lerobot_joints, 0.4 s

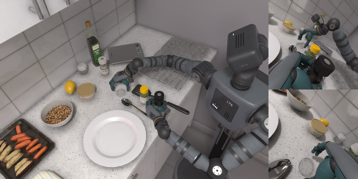R joints -11 66 32 109 46 -86 42, 390 -490 43, 2 -1 -100, 77 -64 3, 73, tips 15 2 124, 24 91 126, 6 91 126, -10 40 66, -21 39 59. L joints 57 0 -74 82 112 -42 17, 275 -265 71, -80 -51 -33, -53 85 -3, 43, tips 15 -14 125, 21 -73 125, 4 -73 125, -12 -72 121, -28 -68 110. Torso joints 840. Camera 705 294 947, -31 -60 -74, -85 52 -6
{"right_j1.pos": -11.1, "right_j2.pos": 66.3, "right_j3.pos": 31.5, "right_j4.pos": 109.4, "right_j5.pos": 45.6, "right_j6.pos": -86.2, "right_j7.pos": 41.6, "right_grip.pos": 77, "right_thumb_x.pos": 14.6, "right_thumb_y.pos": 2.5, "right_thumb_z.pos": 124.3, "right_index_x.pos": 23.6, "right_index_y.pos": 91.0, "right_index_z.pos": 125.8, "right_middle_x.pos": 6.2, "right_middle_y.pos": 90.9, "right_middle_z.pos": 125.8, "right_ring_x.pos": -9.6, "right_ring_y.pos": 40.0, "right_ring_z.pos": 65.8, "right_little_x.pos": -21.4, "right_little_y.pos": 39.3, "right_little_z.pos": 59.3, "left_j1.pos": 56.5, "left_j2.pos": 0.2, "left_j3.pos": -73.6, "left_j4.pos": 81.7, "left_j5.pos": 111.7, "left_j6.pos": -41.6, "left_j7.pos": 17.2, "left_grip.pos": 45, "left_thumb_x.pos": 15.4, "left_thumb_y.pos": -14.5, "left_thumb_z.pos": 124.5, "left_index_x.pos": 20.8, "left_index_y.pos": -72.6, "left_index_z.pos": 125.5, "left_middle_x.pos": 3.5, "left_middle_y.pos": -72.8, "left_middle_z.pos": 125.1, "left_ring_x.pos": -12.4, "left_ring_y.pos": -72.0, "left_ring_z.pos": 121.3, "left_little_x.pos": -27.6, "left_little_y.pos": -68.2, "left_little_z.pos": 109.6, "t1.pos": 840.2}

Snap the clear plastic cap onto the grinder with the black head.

{"right_j1.pos": -11.7, "right_j2.pos": 64.9, "right_j3.pos": 28.4, "right_j4.pos": 107.6, "right_j5.pos": 44.2, "right_j6.pos": -83.3, "right_j7.pos": 41.7, "right_grip.pos": 77, "right_thumb_x.pos": 14.8, "right_thumb_y.pos": 2.3, "right_thumb_z.pos": 124.3, "right_index_x.pos": 23.6, "right_index_y.pos": 91.2, "right_index_z.pos": 125.8, "right_middle_x.pos": 6.1, "right_middle_y.pos": 91.5, "right_middle_z.pos": 125.7, "right_ring_x.pos": -9.7, "right_ring_y.pos": 39.9, "right_ring_z.pos": 65.7, "right_little_x.pos": -21.2, "right_little_y.pos": 39.3, "right_little_z.pos": 59.3, "left_j1.pos": 56.5, "left_j2.pos": 0.3, "left_j3.pos": -73.6, "left_j4.pos": 81.8, "left_j5.pos": 111.7, "left_j6.pos": -41.6, "left_j7.pos": 17.2, "left_grip.pos": 29, "left_thumb_x.pos": 17.2, "left_thumb_y.pos": -51.4, "left_thumb_z.pos": 114.5, "left_index_x.pos": 20.2, "left_index_y.pos": -54.6, "left_index_z.pos": 120.9, "left_middle_x.pos": 4.2, "left_middle_y.pos": -58.9, "left_middle_z.pos": 120.4, "left_ring_x.pos": -11.9, "left_ring_y.pos": -68.2, "left_ring_z.pos": 120.5, "left_little_x.pos": -27.5, "left_little_y.pos": -68.0, "left_little_z.pos": 109.5, "t1.pos": 840.2}
